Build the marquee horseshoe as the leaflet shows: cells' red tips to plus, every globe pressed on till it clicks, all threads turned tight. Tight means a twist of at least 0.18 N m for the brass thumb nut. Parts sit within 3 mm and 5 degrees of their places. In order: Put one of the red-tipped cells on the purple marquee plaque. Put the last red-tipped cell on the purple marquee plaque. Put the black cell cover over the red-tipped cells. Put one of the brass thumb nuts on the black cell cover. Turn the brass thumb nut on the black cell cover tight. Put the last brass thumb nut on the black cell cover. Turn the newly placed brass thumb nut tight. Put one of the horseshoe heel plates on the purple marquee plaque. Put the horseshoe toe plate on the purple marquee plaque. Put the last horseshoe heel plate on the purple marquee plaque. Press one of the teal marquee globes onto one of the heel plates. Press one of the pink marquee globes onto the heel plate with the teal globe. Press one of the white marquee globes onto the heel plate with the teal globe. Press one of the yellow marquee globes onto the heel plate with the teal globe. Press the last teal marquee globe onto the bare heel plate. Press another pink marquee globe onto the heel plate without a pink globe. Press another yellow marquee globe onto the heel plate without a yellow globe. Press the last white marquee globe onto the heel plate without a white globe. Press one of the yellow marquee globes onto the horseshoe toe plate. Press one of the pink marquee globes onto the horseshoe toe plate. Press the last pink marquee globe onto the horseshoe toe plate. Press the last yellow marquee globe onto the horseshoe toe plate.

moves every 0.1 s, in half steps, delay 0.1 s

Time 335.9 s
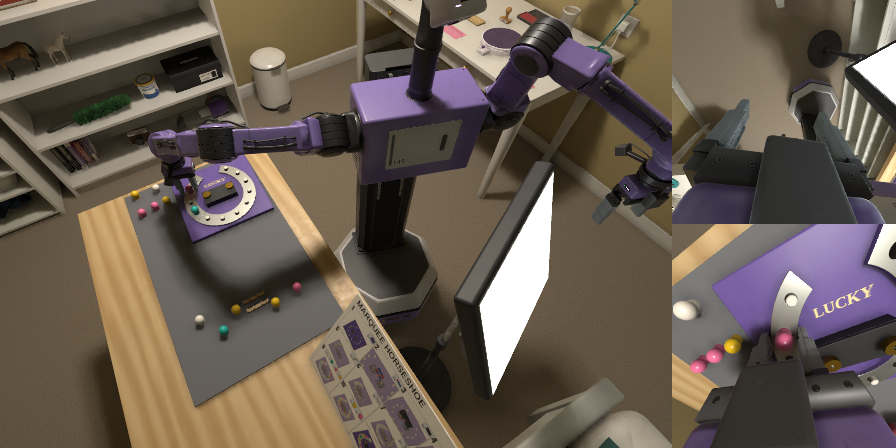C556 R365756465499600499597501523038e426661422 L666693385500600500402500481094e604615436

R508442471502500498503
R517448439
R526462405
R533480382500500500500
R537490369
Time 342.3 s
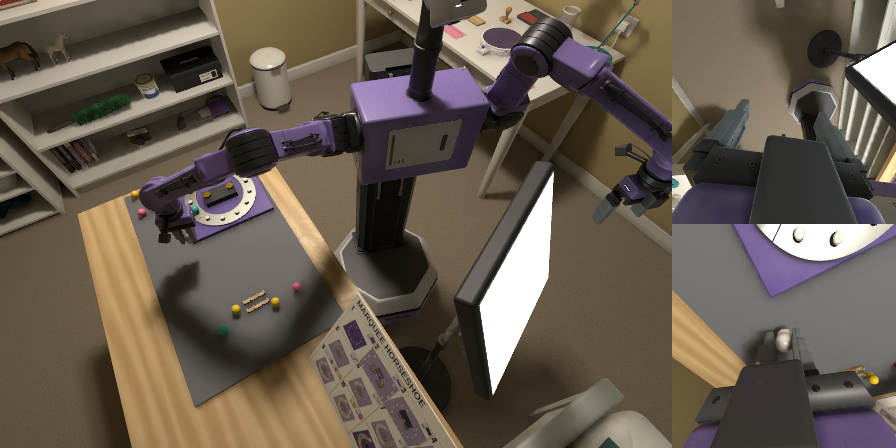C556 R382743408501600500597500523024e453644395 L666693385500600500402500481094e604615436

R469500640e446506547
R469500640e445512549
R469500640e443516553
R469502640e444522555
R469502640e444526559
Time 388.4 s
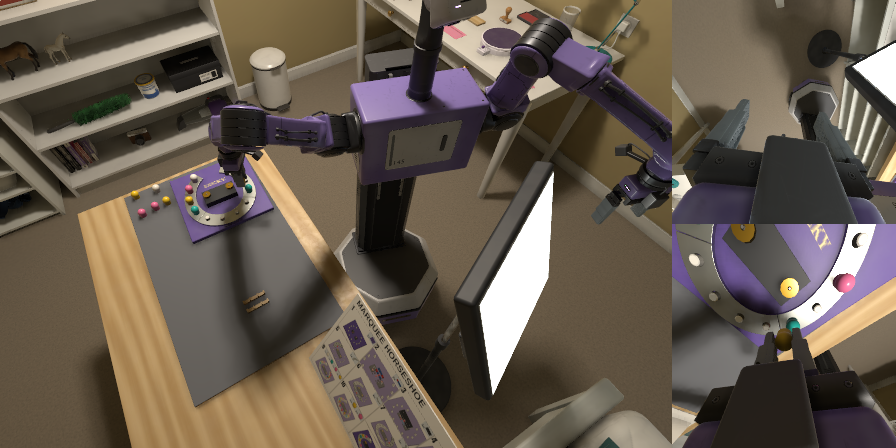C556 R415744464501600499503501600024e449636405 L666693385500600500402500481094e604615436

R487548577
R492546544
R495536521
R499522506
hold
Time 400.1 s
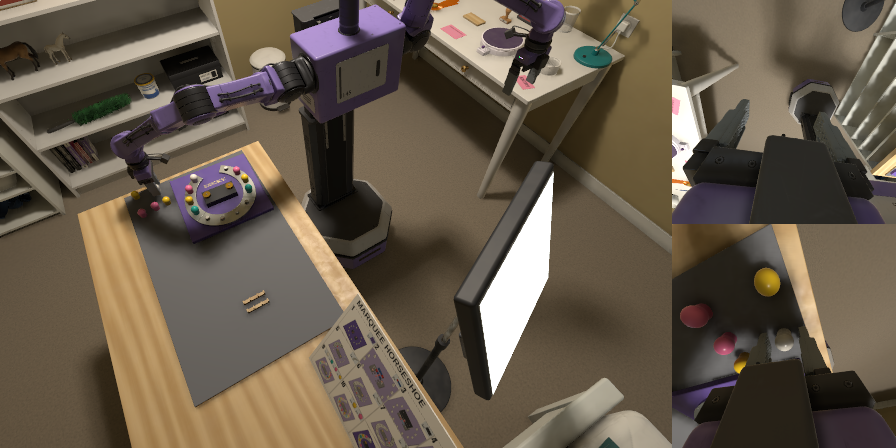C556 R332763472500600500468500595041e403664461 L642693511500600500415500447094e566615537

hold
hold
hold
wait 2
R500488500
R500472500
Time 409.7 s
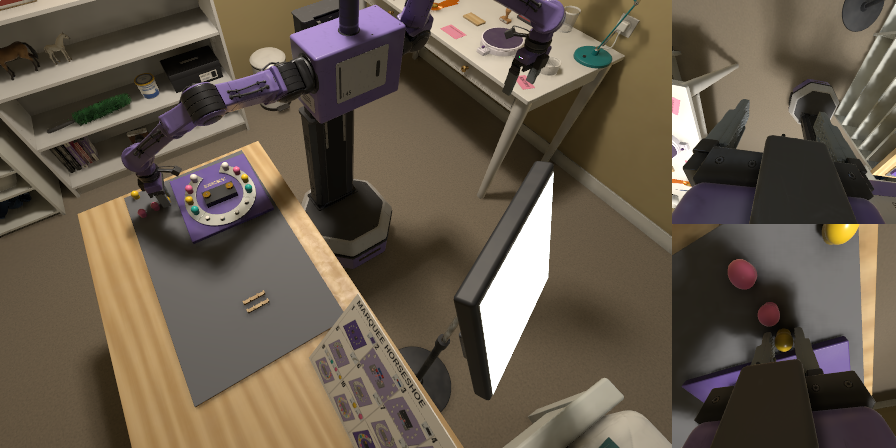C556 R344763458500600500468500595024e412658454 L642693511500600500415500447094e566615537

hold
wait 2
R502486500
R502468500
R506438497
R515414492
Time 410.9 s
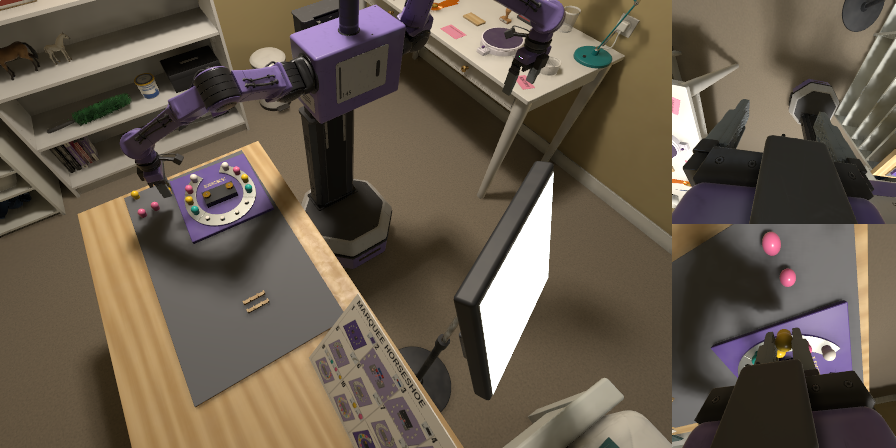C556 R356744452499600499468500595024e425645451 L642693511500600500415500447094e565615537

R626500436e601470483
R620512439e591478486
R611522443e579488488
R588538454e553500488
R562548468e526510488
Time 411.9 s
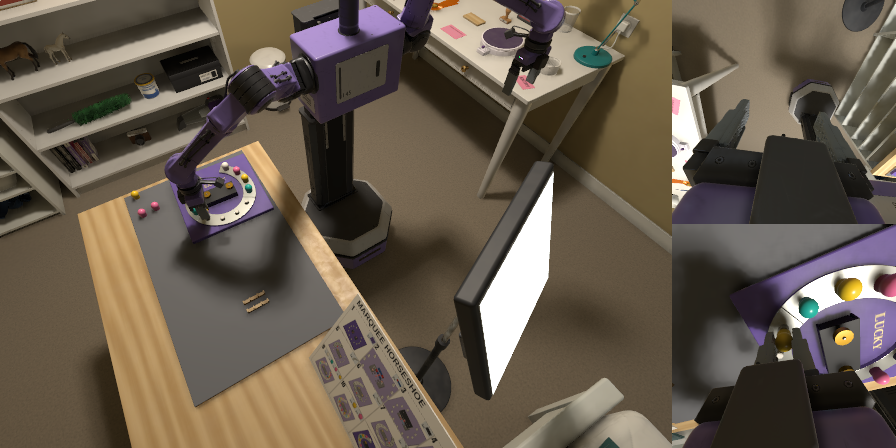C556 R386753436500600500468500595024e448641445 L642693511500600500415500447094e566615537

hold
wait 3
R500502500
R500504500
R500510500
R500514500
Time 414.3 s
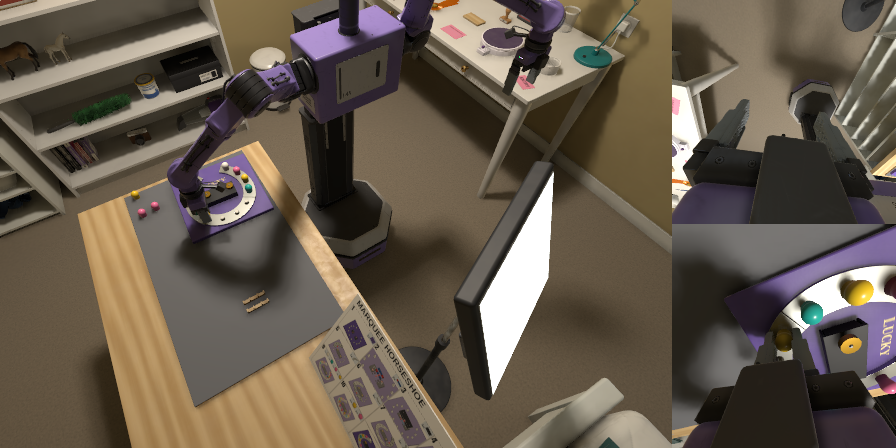C556 R386757435500600500468500595024e446643444 L642693511500600500415500447094e566615537

hold
hold
hold
R500494500
R500480500
R494462503
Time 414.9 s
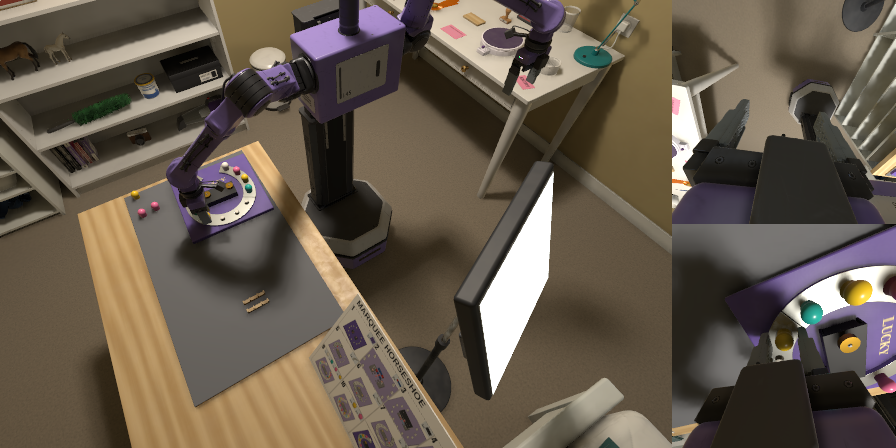C556 R386756435501600500468500595038e446643444 L642693511500600500415500447094e566615537

R485444506e516480510
R458444516500500500503e495486509
R423454526e463500508
R390472535e429514509
R371488542e408528510
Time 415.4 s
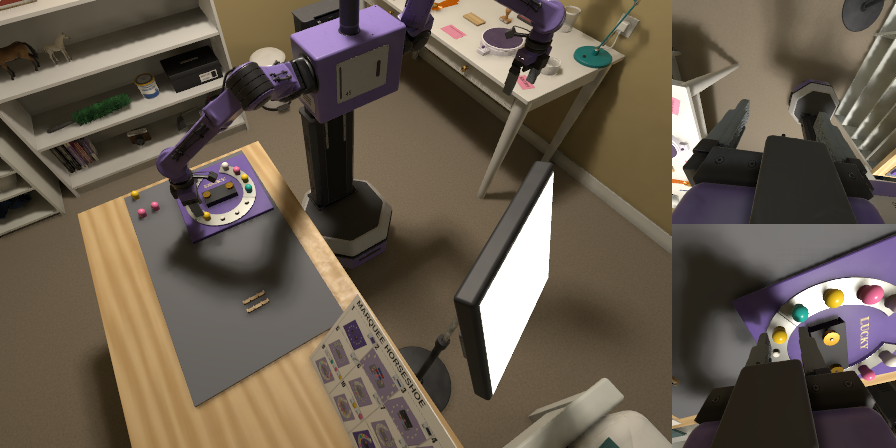C556 R380747437500600500468500595041e446640446 L642694511500600500415500447094e566615537

R363496543
R363500545500498502500
R367506544
R373516543
R390530537
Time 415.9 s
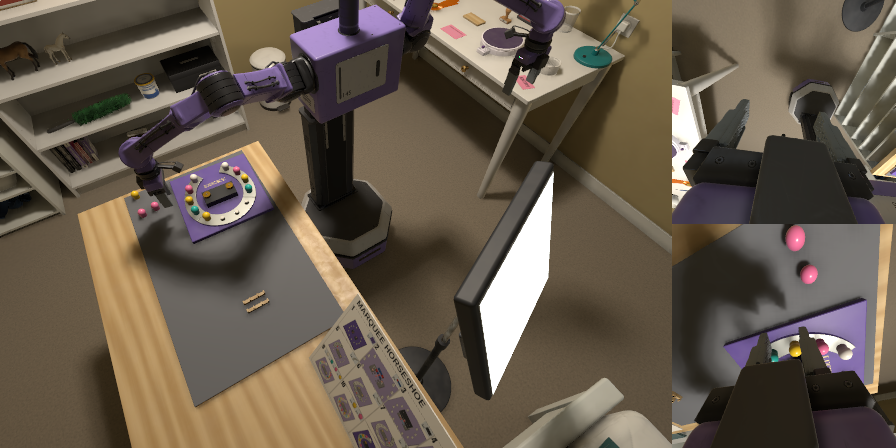C556 R356745445501600500468500595041e425647450 L642693511500600500415500447094e566615537

R417544527
R446548516
R473542508
R488528502
R496514501
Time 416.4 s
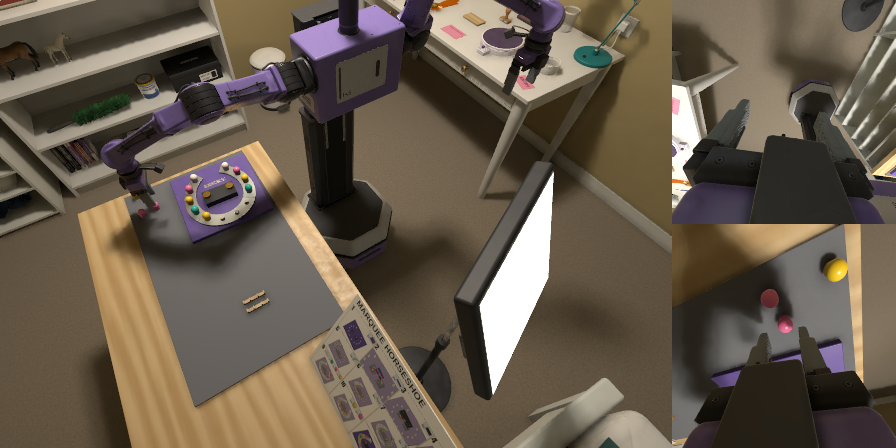C556 R337752451501600500468500595041e410658455 L642693511500600500415500447094e566615537

hold
R500502500
hold
hold
hold
R500510500
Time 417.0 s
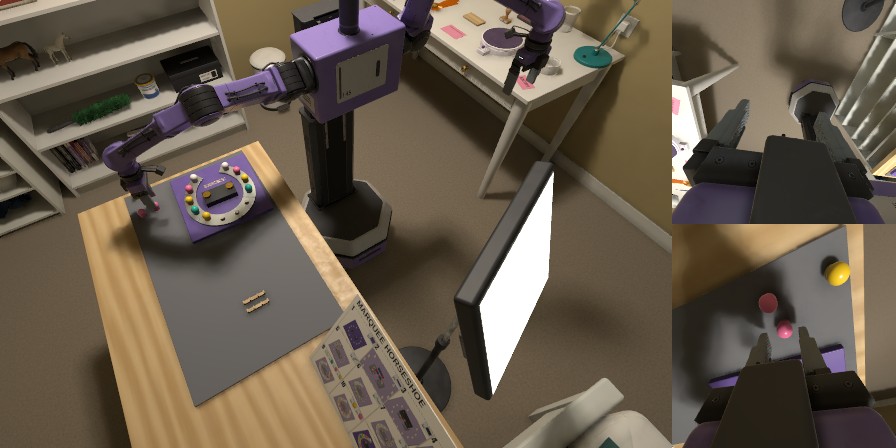C556 R336755452500600500468500595041e410660455 L642693511500600500415500447094e566615537

R500520500
R500532500
R500538500
R500534500
R500526500
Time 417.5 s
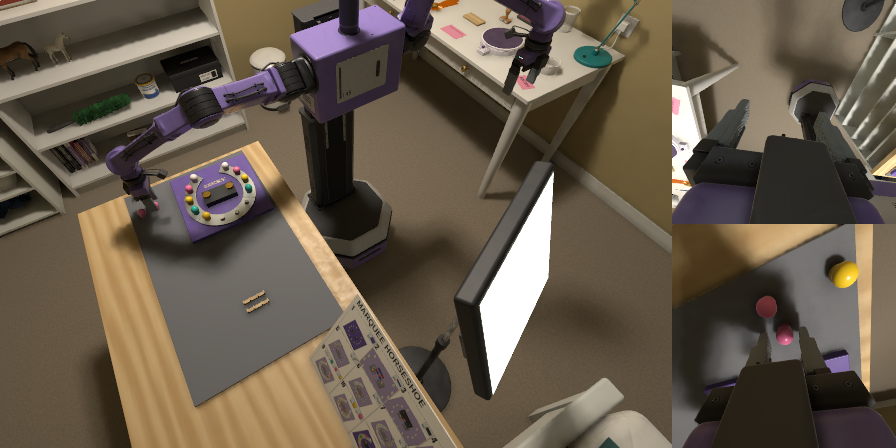C556 R336759452500600500468500595041e408662456 L642693511500600500415500447094e566615537

hold
hold
hold
hold
R500500500500500500460
hold
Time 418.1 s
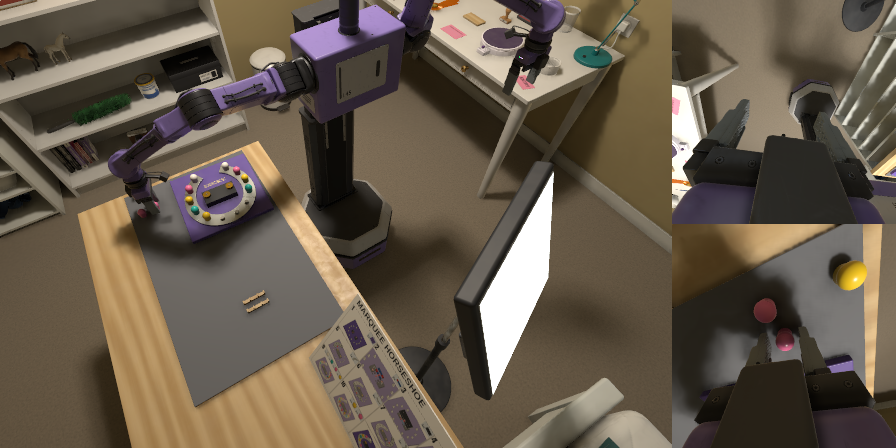C556 R336763452500600500468500595041e407663456 L642693511500600500415500447094e566615537

hold
hold
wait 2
R500488500
R502472500
R506442499
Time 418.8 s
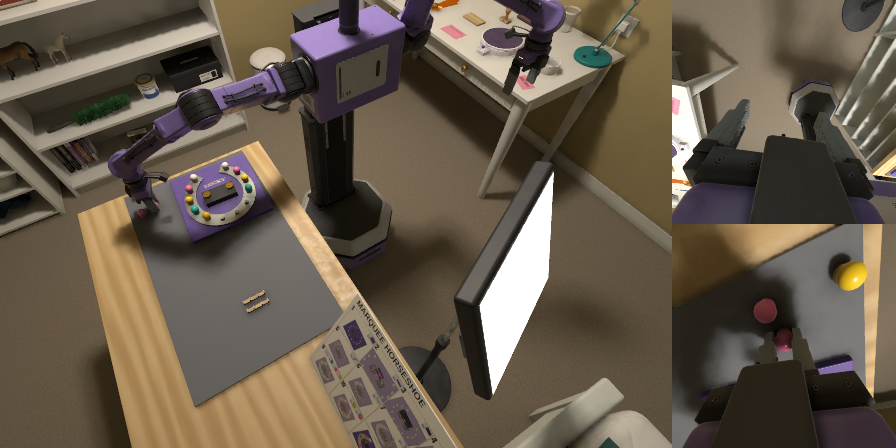C556 R336762452500600500468500595024e407663456 L642693511500600500415500447094e566615537

R514418498
R537408490e551442478
R562416484e569436473
R592438478500500498500e584436469
R613462471
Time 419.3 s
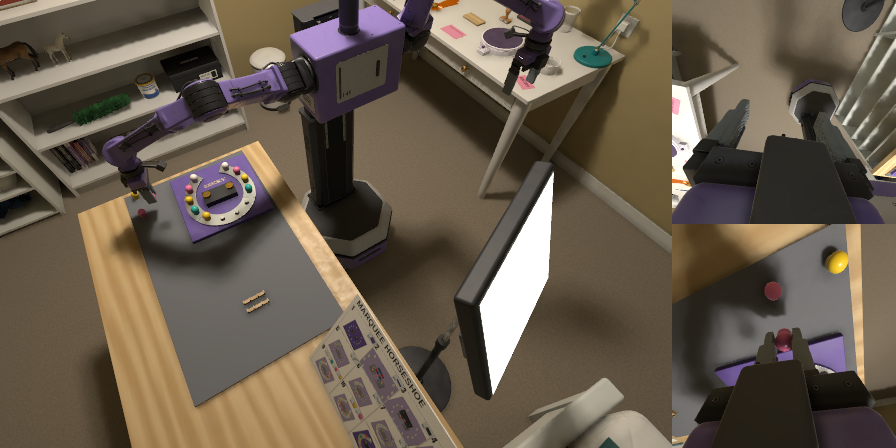C556 R339749451499600500468500595024e416653453 L642693511500600500415500447094e565615537

R625482469
R631494468
R633500468
R633500468
R632502466e604468494
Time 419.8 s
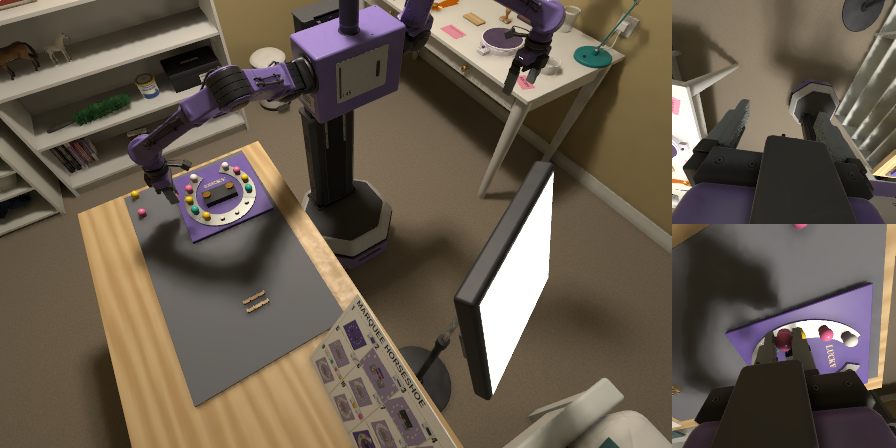C556 R363743445500600499468501595024e436642448 L642693511500600500415500447094e565615537

R630504466e603476497
R625514469
R613526473
R586540479
R558548485
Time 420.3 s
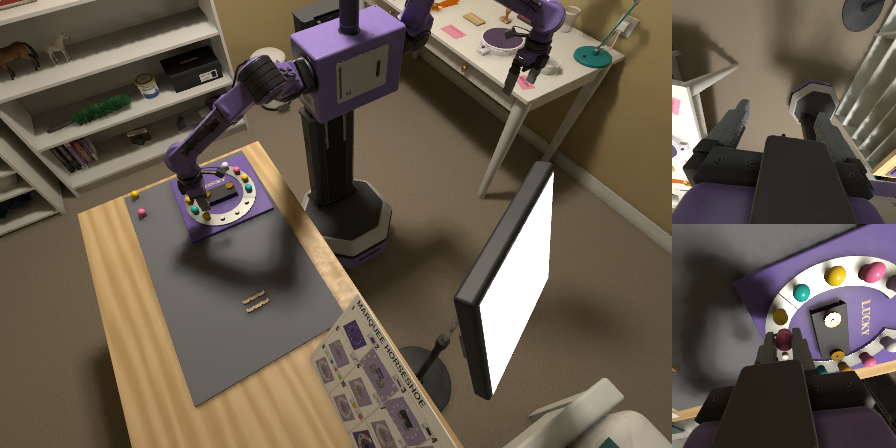C556 R389744437500600499468500595024e456636447 L642693511500600500415500447094e565615537

R531544493
R516536498
hold
hold
R500502500
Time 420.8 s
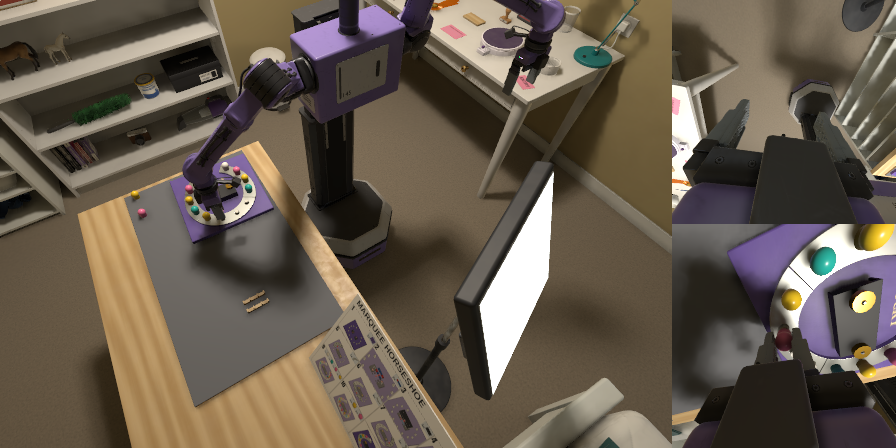C556 R399753435500600500468500595024e458638446 L642693511500600500415500447094e566615537

hold
hold
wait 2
R498502500
R498506500500500502500
R498510500
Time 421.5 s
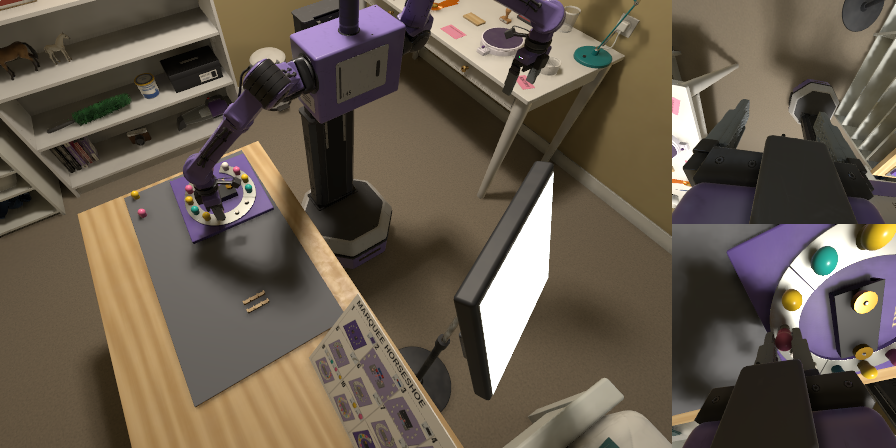C556 R399753435500600500468500595024e457638446 L642693511500600500415500447094e566615537

R500514500
R500518500
R500520500e495514491
R500522502
R500522500
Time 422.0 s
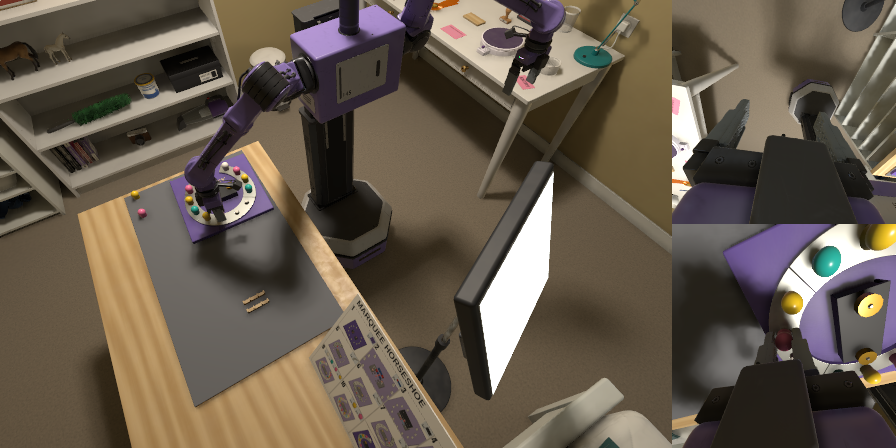C556 R399755435500600500468500595024e456640445 L642693511500600500415500447094e566615537

R500520500
R500526500
hold
R500524500
R500514500
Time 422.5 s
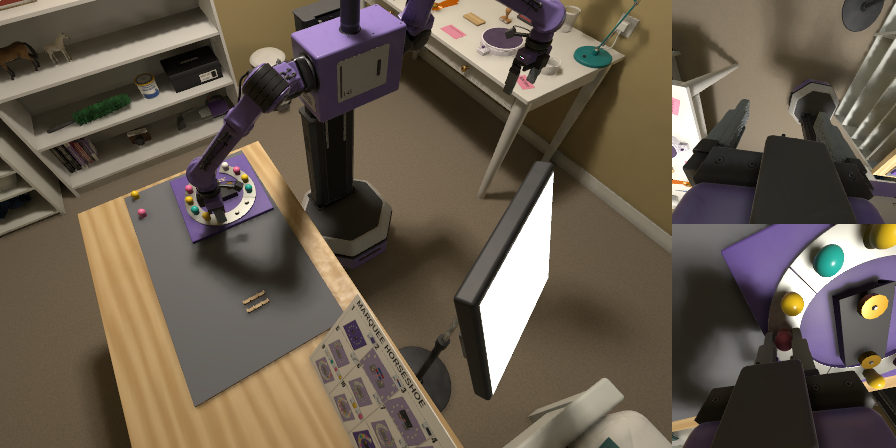C556 R399757435499600499468501595024e456641444 L643694512500600499415499447094e566615537

R500506500
R500502500
R500498500
hold
hold
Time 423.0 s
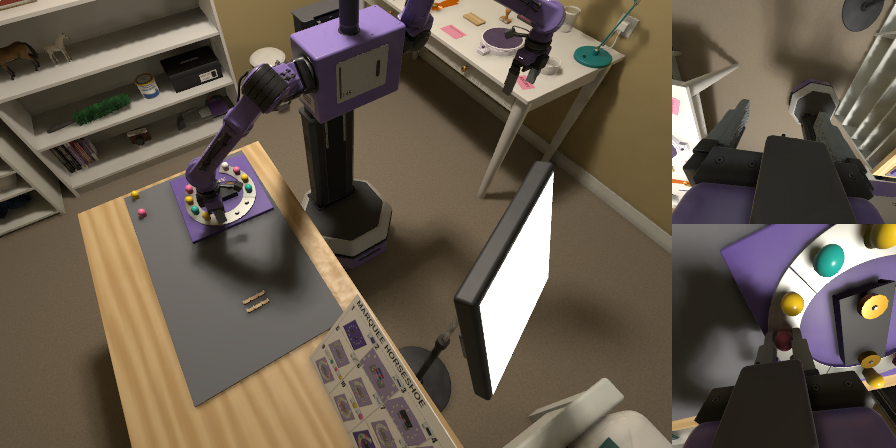C556 R399757435499600499467500595024e456641444 L642694511500600500415500447094e566615537

hold
R498498500502500500514
hold
hold
hold
R500494500
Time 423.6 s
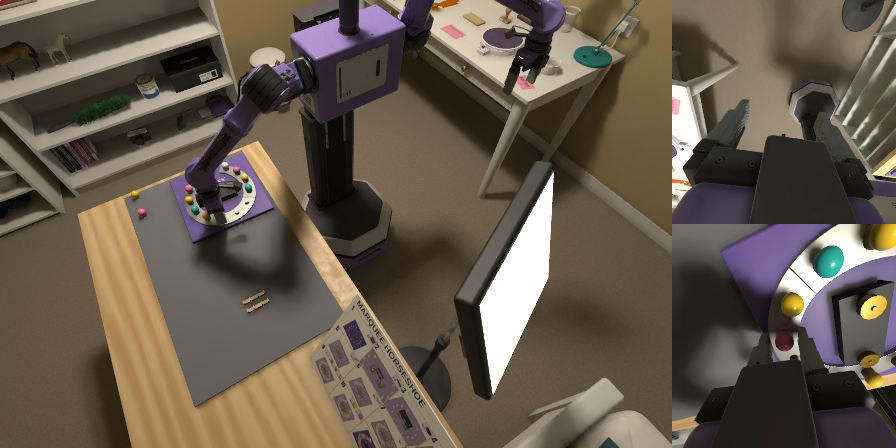C556 R399757435500600500467500595038e456641444 L642693511500600500415500447094e566615537

R500480500
R496462501
R486446502
R460444506500500500503e498486510
R425454511e466500503
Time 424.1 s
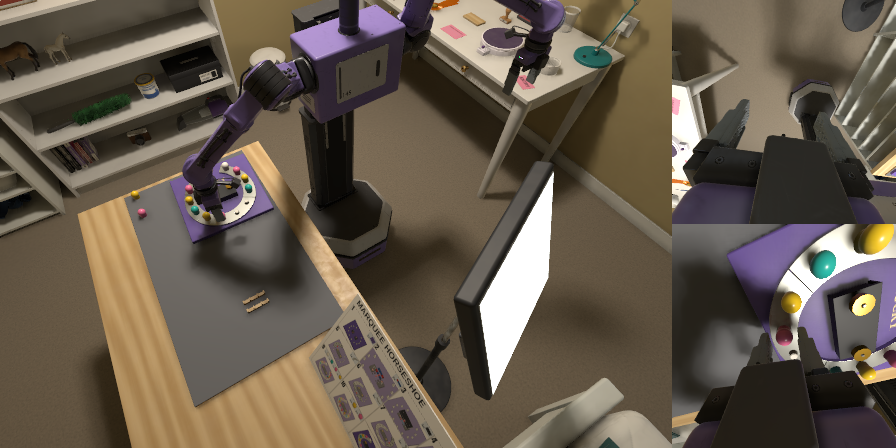C556 R398752435500600500467500595038e458638446 L642693511500600500415500447094e566615537

R393470514e435514496
R373486515e410524493
R365494516e400532497
R361498519e395540502
R361500519e394544508
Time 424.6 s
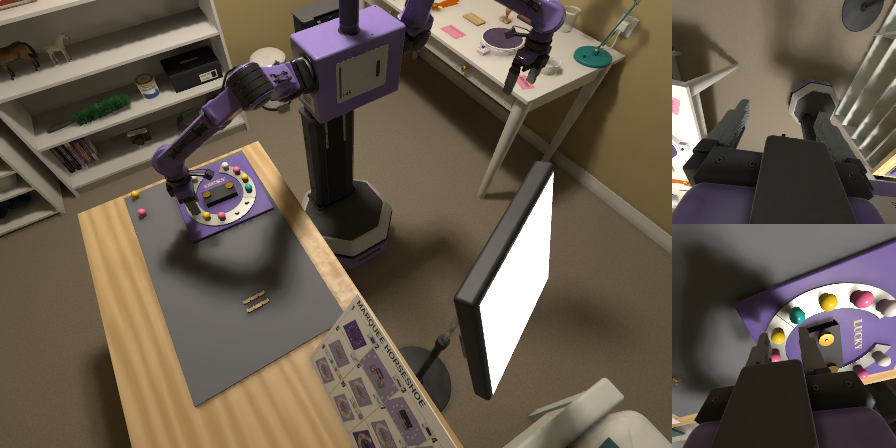C556 R380745437500600500467500595041e445641446 L642693511500600500415500447094e566615537

R361500519e395548514
R361500519498502502500e394554522
R361502519
R365508518
R373518517
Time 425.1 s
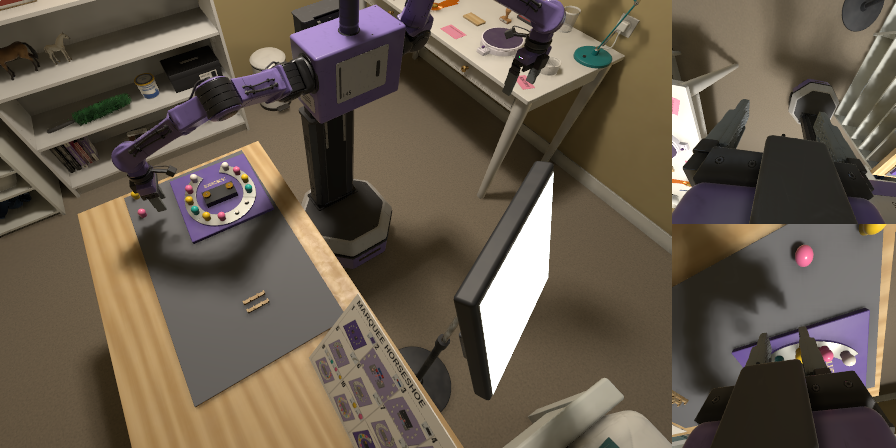C556 R349745442500600500468500595041e423651449 L642694511500600500415500447094e566615537

R393532514
R421546510
R448548506
R474540502
R488526498
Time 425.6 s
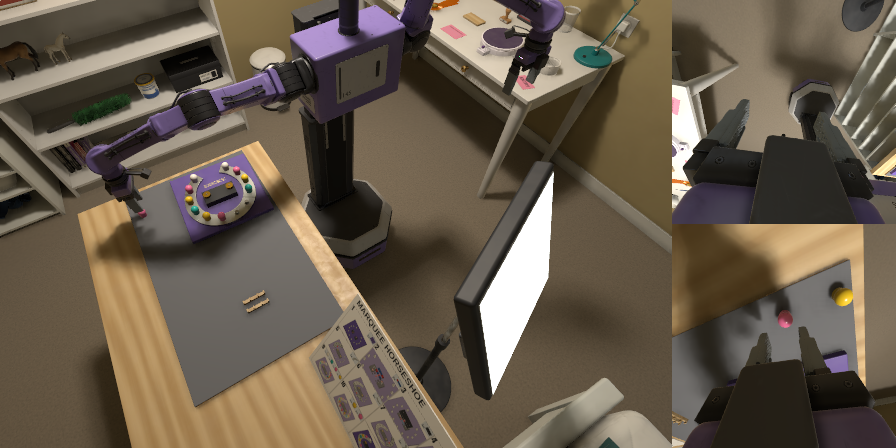C556 R328752445500600501468500595041e405666458 L642693511500600500415500447094e566615537

hold
hold
R500502500
hold
hold
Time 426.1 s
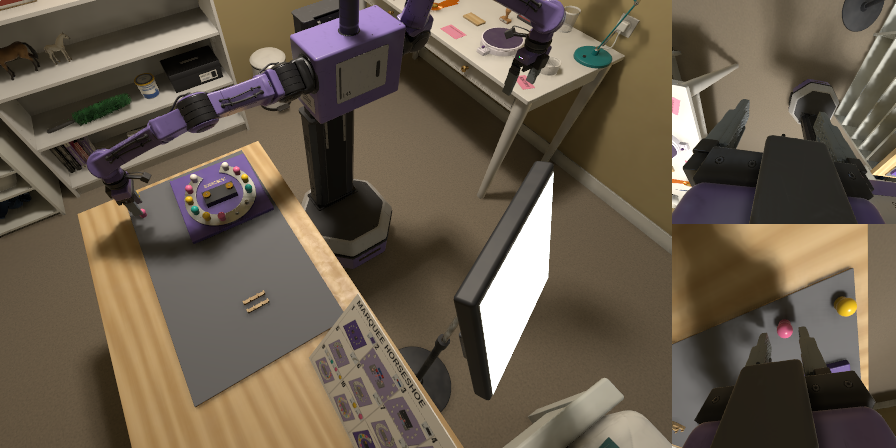C556 R327755444500600500468500595041e403669459 L642693511500600500415500447094e566615537

hold
R500508500
R500520502500500498500
R500532502
R500538500
R500534500
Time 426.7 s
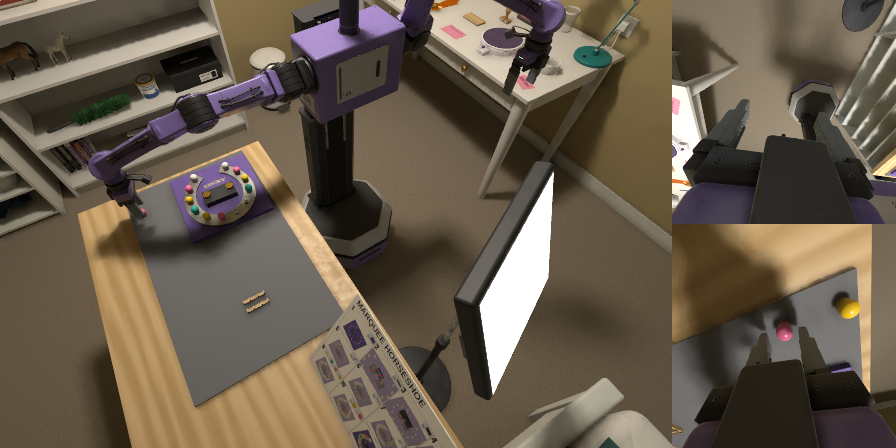C556 R327758445500600500468500595041e402670460 L642693511500600500415500447094e566615537

R500524500
hold
hold
R500502500
R500500500500500500460
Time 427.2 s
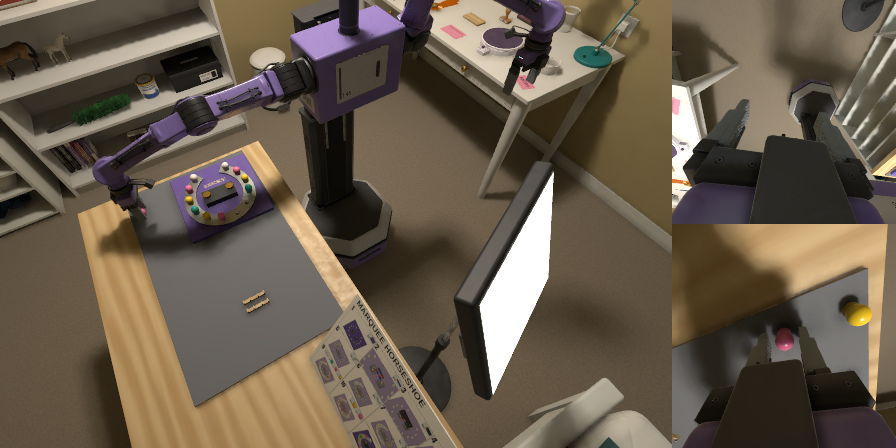C556 R327762445500600500468500595041e401673461 L642693511500600500415500447094e566615537

R500500500
hold
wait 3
R500486500
R502468500
R506438499
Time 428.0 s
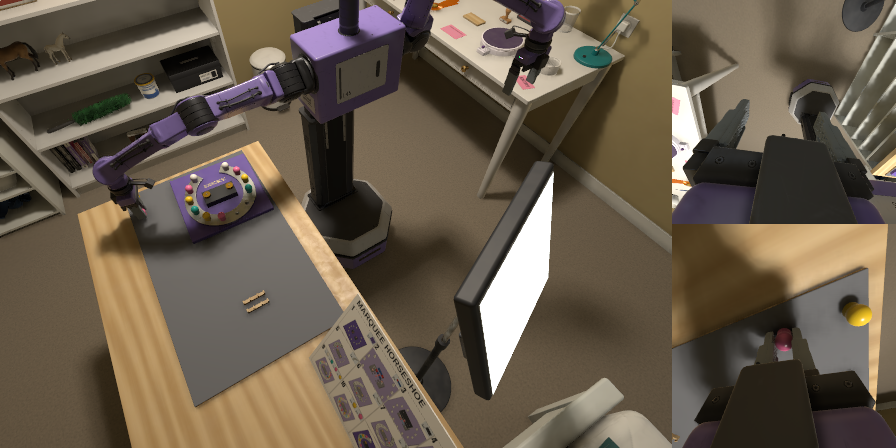C556 R327763445500600500468500595024e401673461 L642693511500600500415500447094e566615537

R518414499
R546406499
R577414499
R607440498502500500500
R629466495e608420453
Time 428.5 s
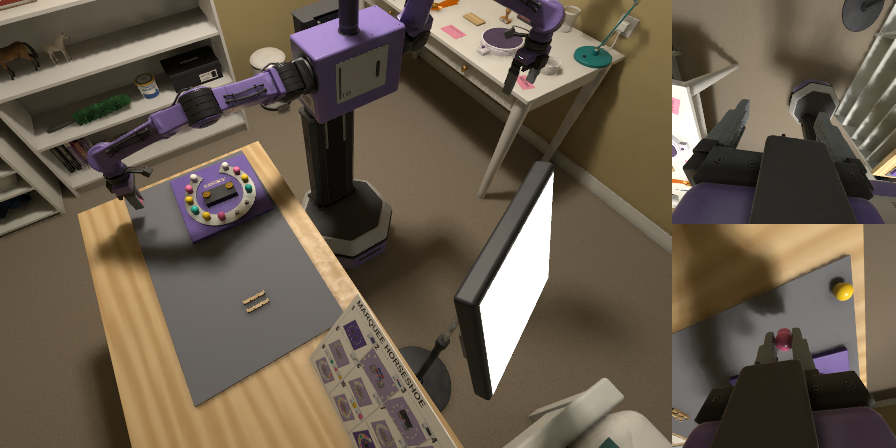C556 R331749444500600499468501595024e410660455 L642693511500600500415500447094e565615537

R641488495e613432459
R645496496e612440467
R645500496e612446477
R647502496e611452485
R647502496e610456493
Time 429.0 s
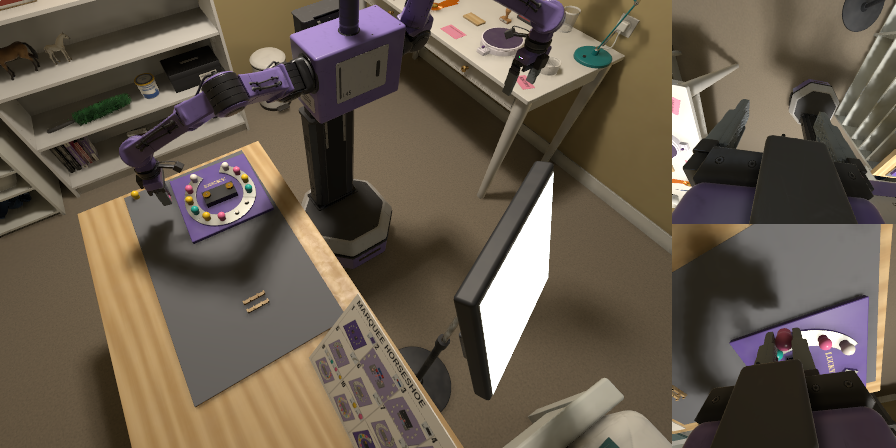C556 R360742443499600500468500595024e433645447 L642693511500600500415500447094e565615537

R647502496e611460501
R645502496e611462510
R643504497e610468518
R639512497e602474521
R629522497e588482519
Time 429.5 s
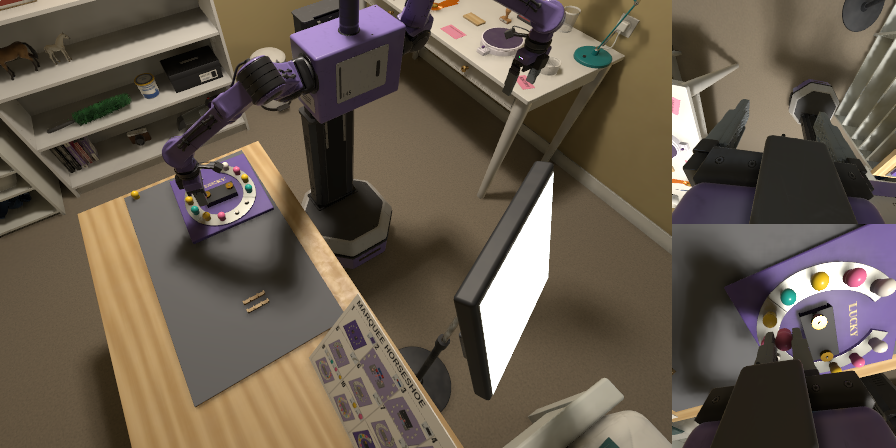C556 R390742442499600500468500595024e456636448 L642694511500600500415500447094e565615537

R603538499e558494509
R573550499e528506500
R540548500e505512493
R518538499
hold
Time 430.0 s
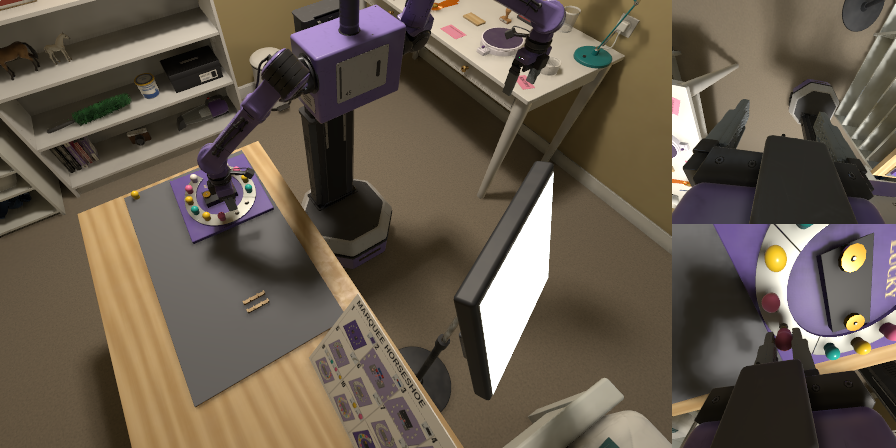C556 R409749441500600500468500595024e468635449 L642694511500600500415500447094e566615537

hold
R500502500
hold
hold
hold
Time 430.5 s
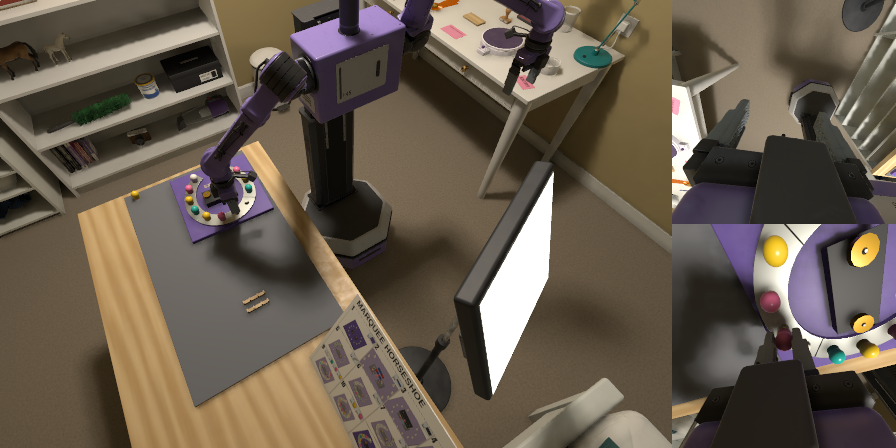C556 R410753441500600500468500595024e467636448 L642693511500600500415500447094e566615537

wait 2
R502502500
R502506500
R502512500
R500516500
R500518500
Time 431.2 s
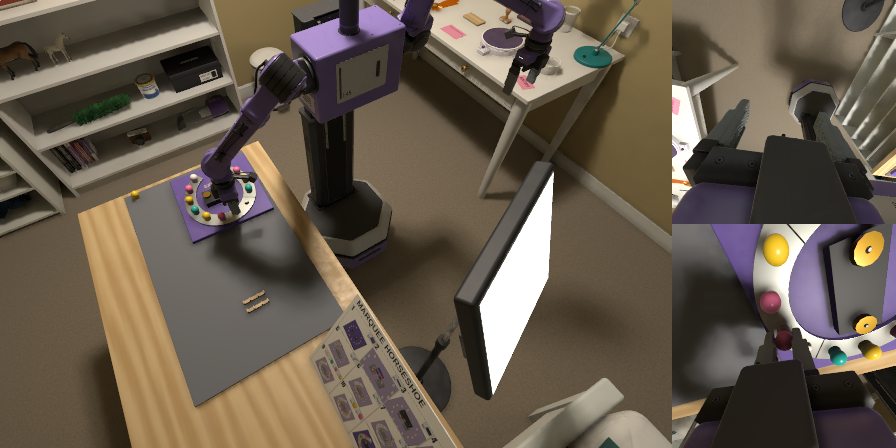C556 R411753441500600500468500595024e467636448 L642693511500600500415500447094e566615537

R500518502
R500520500
R500522500
R500520500
R500522500
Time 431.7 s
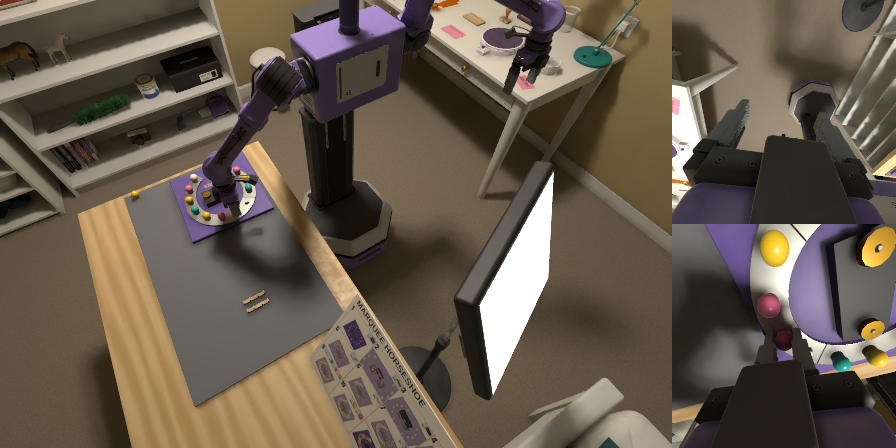C556 R410757441500600500468500595024e464638447 L642693511500600499415500447094e566615537

hold
hold
R500512500
R500504500
R500500500
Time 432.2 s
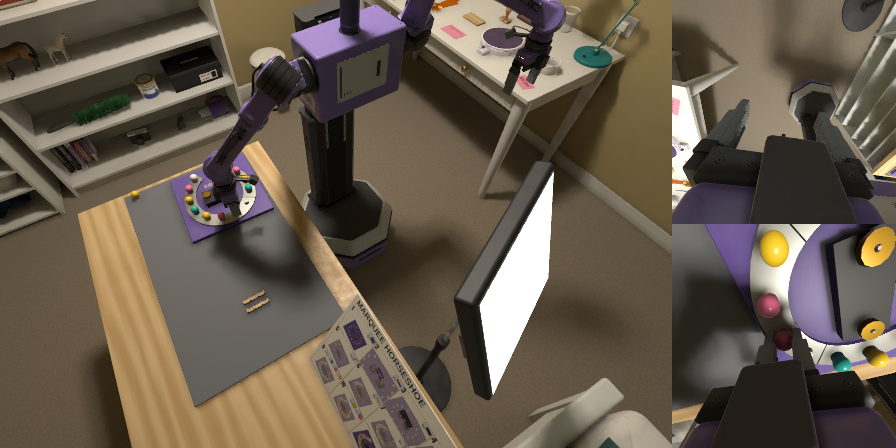C556 R410757441500600500468500595024e464638447 L642694512500600499415499447094e566615537

R500498500
R500496500500500500500
hold
hold
R500500500
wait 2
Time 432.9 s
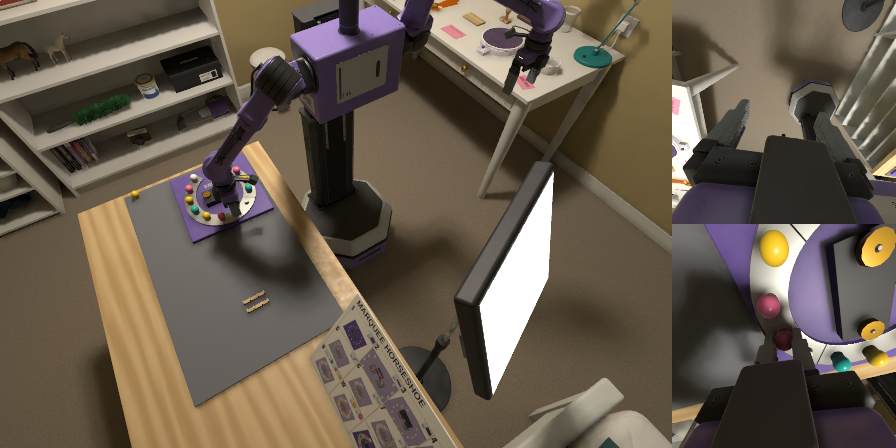C556 R410757441500600500468500595024e464637447 L642693511500600500415500447094e565615537

hold
R500500500500500500514
hold
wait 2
R500498500
R500488500
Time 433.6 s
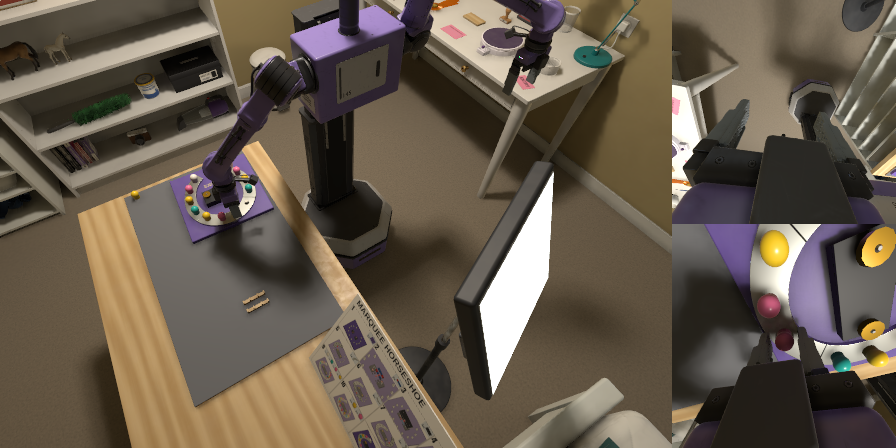C556 R410757441500600500468500595038e464637447 L642693511500600500415500447094e566615537

R500472500
R492454503
R479442507500500500503
R446446514
R410460522e455500495
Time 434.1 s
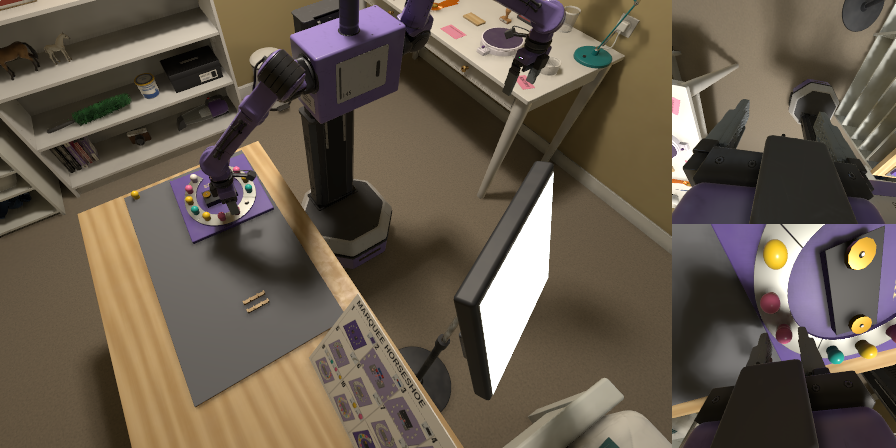C556 R409750441500600500468500595041e466634450 L642693511500600500415500447094e566615537

R383478528e423516485
R367490532e404524482
R364496535e395528488
R362498535e392532492
R364500535e393536498
